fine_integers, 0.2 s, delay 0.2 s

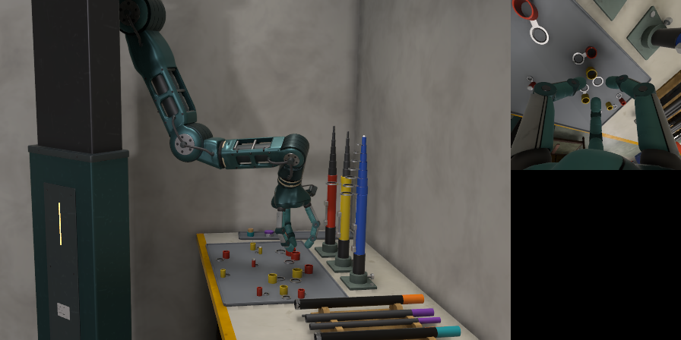R 251 -371 90, -1 -20 -98, -58 -80 16, 36, tips 0 -26 152, 23 13 153, -22 13 153. Base. Camera -1062 -1232 548, 79 59 -17, 61 -80 1
25103,-37064,9035,28128,-8912,768,3580,0,-2620,15230,2299,1327,15274,-2239,1293,15296,0,0,0

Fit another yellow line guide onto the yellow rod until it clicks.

25130,-37365,6197,28726,-12729,49,3536,0,-2562,15277,2281,1302,15266,-2279,1329,15287,4,0,3
